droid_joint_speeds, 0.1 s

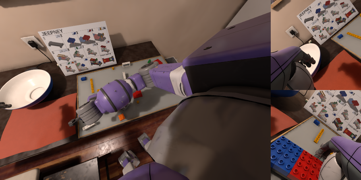R joints 67 19 -87 109 8 -100 102, 404 11 55, 1 2 -100, 96 -30 1, 62, tips 15 5 124, 23 82 125, 6 81 125, -10 43 56. L joints 99 74 -84 102 86 -47 -2, 515 309 222, 0 0 -100, -87 50 0, 96, tips 15 12 123, 21 -106 124, 4 -106 125, -13 -107 122. Torso joints 461. Base. Head -41 61. Camera 122 -43 579, 37 -32 -87, -66 -75 0

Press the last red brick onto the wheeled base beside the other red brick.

[0.00, 0.00, 0.00, 0.00, 0.00, 0.00, 0.00, 0.31, -0.001, -0.026, -0.005, 0.000, 0.027, 0.001, 0.000, 0.030, 0.000, 0.000, -0.005, 0.010, 0.00, 0.01, 0.00, 0.01, 0.00, 0.00, 0.00, 0.00, 0.000, 0.000, 0.000, 0.000, 0.000, 0.000, 0.000, 0.000, 0.000, 0.000, 0.000, 0.000, 0.001, 0.000, 0.000, 0.00, 0.00, 0.00]
